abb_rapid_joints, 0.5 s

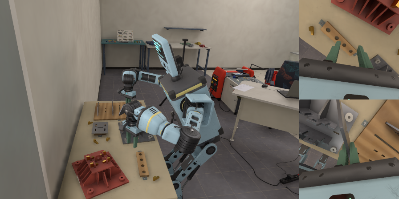R joints 119 37 -79 117 -83 100 34, 424 -137 999, 0 -1 -100, 73 -69 0, 6. L joints 119 69 -78 114 96 -102 81, 441 355 1005, 0 0 -100, 57 -82 0, 44. Torso joints 403. Base. Camera 539 1297 1677, -17 -90 -40, -98 17 5
T_ROB_R: MoveAbsJ [119.1,37.2,-79.3,117.4,-83.0,100.2,34.4], vmax, fine, tool0;
T_ROB_R: g_MoveTo 5.9;
T_ROB_L: MoveAbsJ [118.7,68.6,-78.0,114.5,96.0,-102.2,81.2], vmax, fine, tool0;
T_ROB_L: g_MoveTo 44.2;
Set_torso [403.4];
Set_base [0.0,0.0,0.0];

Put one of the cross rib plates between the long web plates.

T_ROB_R: MoveAbsJ [123.6,17.1,-80.3,110.5,-79.6,98.6,73.7], vmax, fine, tool0;
T_ROB_R: g_MoveTo 0.0;
T_ROB_L: MoveAbsJ [118.7,68.6,-77.9,114.5,96.1,-102.2,81.2], vmax, fine, tool0;
Set_base [-0.1,0.0,0.0];
